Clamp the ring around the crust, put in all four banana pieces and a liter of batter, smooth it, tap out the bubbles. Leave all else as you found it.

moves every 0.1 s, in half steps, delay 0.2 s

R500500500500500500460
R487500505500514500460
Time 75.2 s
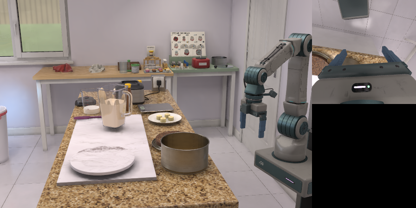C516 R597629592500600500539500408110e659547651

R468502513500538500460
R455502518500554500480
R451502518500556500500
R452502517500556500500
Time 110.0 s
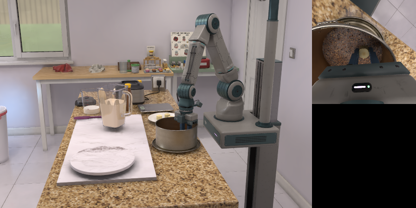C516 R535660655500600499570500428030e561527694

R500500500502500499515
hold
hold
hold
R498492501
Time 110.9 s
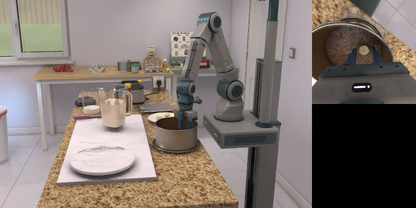C516 R535646655500600500570500428045e569523699

R483414548500526500500
R471440584500544500503
R462466610500548500500
R459484621502542499500
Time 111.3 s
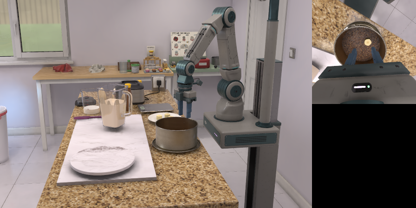C516 R530630668499600499552500414048e586518708

R458496623502536499500
R458500623500532500500
R456502624500530500500
R456502624502530499500
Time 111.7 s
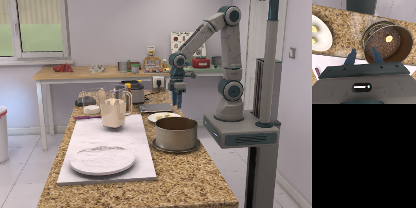C516 R522629690500600499530499405048e590518713

R456502624502528499500
R456500624503528501500
R459504625503530501500
R458512623503532501500
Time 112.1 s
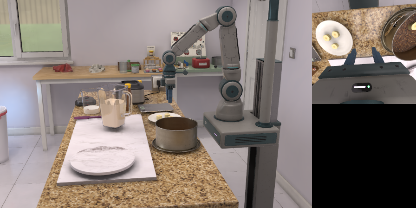C516 R513629717500600499509499400048e584518716

R461536615502536499500
R462562605502540499500
R468584591501540502500
R474596573501538502500e412538544
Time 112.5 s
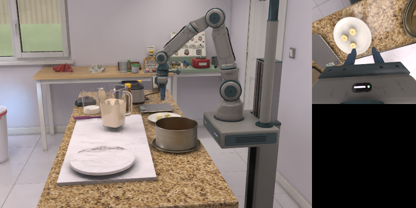C516 R505636742501600499482500402048e569522722

R486590544503524501500
R493572517503510501500
R498540501
hold
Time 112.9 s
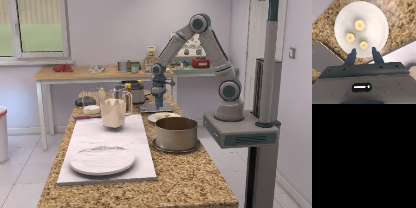C516 R501655752501600500464500407048e554529729

hold
R500500500
hold
hold
R499524503
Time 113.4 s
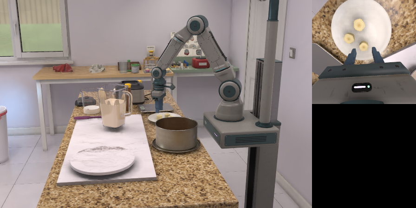C516 R501656752500600500464500407048e552530729

R499548503
R499554503
R498544501
R500526500
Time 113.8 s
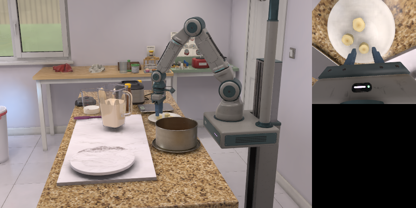C516 R501665753500600500464500407048e547533731

hold
hold
R500500500500500500496
R500500500
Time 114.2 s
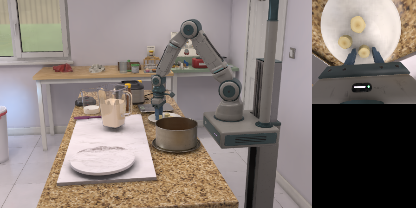C516 R501667753500600500464500407048e545535732

R500500500500500500496
hold
R500500500500500500496
hold
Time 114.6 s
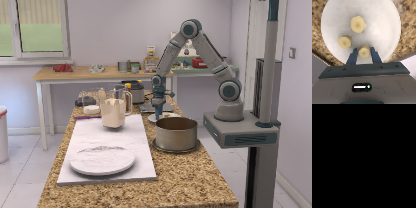C516 R501667753500600500464500407036e545535732

R500500500500500500496
hold
R500500500500500500496
hold
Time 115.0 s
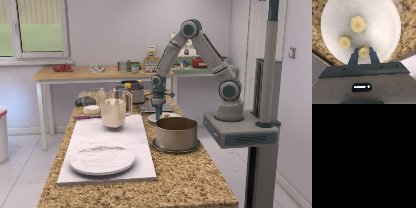C516 R501667753500600500464500407032e545535732

R500500500500500500496
hold
R500500500500500500496
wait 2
R500460500
R502418495500498500500
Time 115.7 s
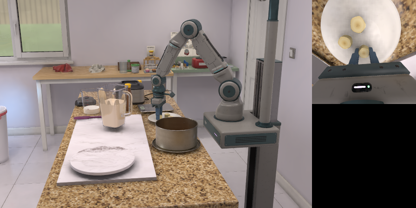C516 R501667753500600500464500407029e545535732

R505398477500490500500
R508400457500480500500
R511404437499470498500
R516410421499466498500
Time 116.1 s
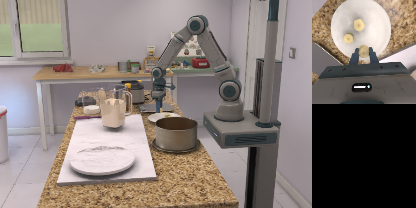C516 R501648748499600500472500404029e559526726

R517430402500466500500
R519454389500466500500
R521476381499470498500
R522492378497472499500
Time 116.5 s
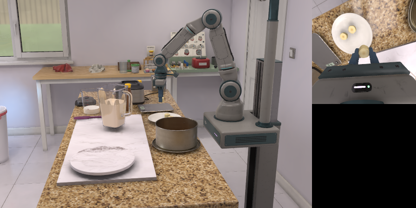C516 R505633731499600501494501400029e575520718

R521500377497474499500
R521500377500474500500
R521500377500474500500
R523500376497474499500
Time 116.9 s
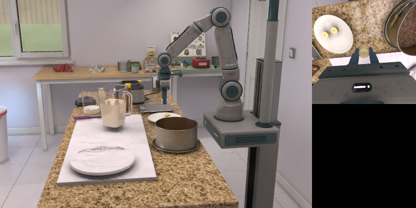C516 R510631704500600500514500401029e579519713

R521500377497474499500
R521502377500472500500
R521504377500470500500
R522508378498466501500
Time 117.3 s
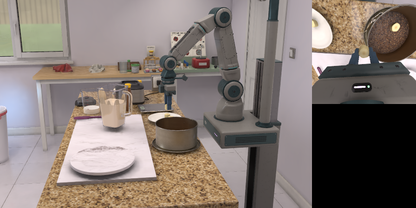C516 R515631678500600500534500406029e577520708

R521522384497458499500
R519540394499454498500
R512564430500468500500
R505582468498484501500
